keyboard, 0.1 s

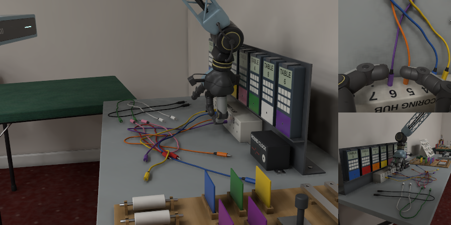R 134 366 1242, -11 96 25, -21 -27 94, 17, tips 0 -21 158, 30 125 157, 0 19 160, -30 124 158. Base. Camera 411, -1 27 96, 100 3 0

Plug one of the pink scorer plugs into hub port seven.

> a1 x1
